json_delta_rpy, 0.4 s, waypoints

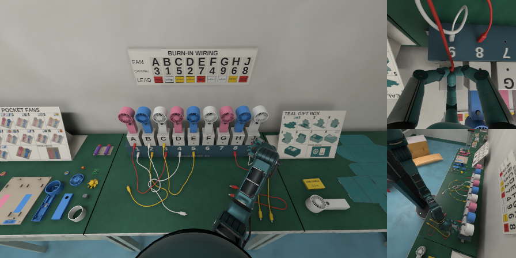R 598 -301 140, 84 6 -54, 21 89 42, 1, tips 0 -13 151, 12 7 151, 0 0 144. Base. Head 0 46. Camera 109 0 757, 70 0 -72, 0 -100 0

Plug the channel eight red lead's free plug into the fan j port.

{"arm": {"position": {"x": 7.3, "y": 0.3, "z": -3.8}, "grip": 0.16, "thumb": {"thumb_x": 0.0, "thumb_y": 26.5, "thumb_z": -17.4}, "index": {"index_x": -33.1, "index_y": -19.1, "index_z": -28.1}, "middle": {"middle_x": 18.5, "middle_y": -10.5, "middle_z": -16.6}}}
